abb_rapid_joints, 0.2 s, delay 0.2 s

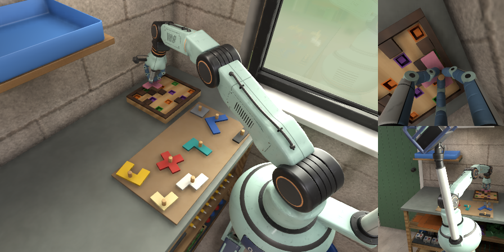R joints 117 70 38 17 63 33, -349 -700 79, -2 -27 -96, -90 -41 13, 8, tips 0 -12 146, 9 5 145, -12 7 146. Torso joints 195. Base. Camera 430 -88 737, -64 -33 -69, -51 86 7
MoveAbsJ [116.6,70.0,37.5,17.1,63.0,33.1], vmax, fine, tool0;
g_MoveTo 8.2;
Set_thumb [0.0,-11.7,145.6];
Set_index [9.0,5.4,145.3];
Set_middle [-12.1,7.2,146.0];
Set_torso [195.5];
Set_base [0.0,0.0,0.0];

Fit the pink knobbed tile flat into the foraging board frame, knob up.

MoveAbsJ [116.4,71.8,35.2,16.9,63.0,33.4], vmax, fine, tool0;
g_MoveTo 0.0;
Set_thumb [-1.0,-2.7,140.6];
Set_index [-1.0,-0.5,139.3];
Set_middle [0.9,-2.7,138.0];
Set_base [0.2,0.2,0.0];
